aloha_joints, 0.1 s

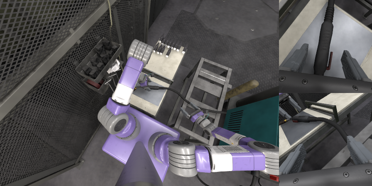R joints 61 61 14 111 62 44 12, 388 -208 87, 49 80 -36, 82 -56 -14, 94. L joints -13 59 -36 119 98 39 12, 420 137 79, 21 -46 -86, -91 -41 0, 76. Torso joints 23. Camera 20 26 949, 32 17 -93, 46 -89 0
[-0.220, 1.035, -0.625, 2.072, 1.714, 0.687, 0.213, 0.81, 1.057, 1.073, 0.240, 1.939, 1.089, 0.772, 0.203, 1.00, 0.023]

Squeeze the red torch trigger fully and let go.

[-0.282, 0.932, -0.667, 2.115, 1.593, 0.672, 0.327, 0.94, 1.057, 1.071, 0.240, 1.941, 1.090, 0.771, 0.203, 1.00, 0.023]
